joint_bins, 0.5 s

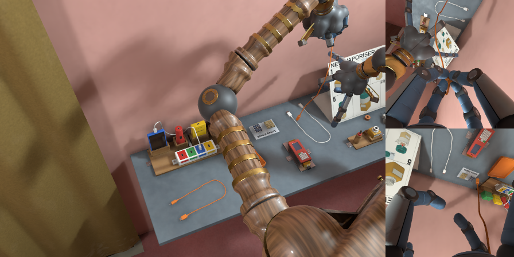R joints 90 65 -82 136 63 -86 -20, 578 -399 323, 49 11 -87, 43 83 35, 30, tips 0 -25 163, 146 0 157, 0 25 163, -146 0 157. L joints -6 93 -63 81 83 -88 -36, 618 -352 584, 11 -49 -87, 55 76 -36, 3, tips 0 10 178, 16 0 178, 0 -12 178, -13 0 178. Torso joints 506. Base. Camera -44 514 1425, 54 -27 -80, -51 -86 -6

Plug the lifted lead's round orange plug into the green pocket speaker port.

172 102 65 126 83 157 100 39 128 128 128 128 128 128 128 128 128 128 128 128 128 128 128 128 128 128 127 0 128 128 128 128 128 128 128 128 128 128 128 128 128 128 128 128
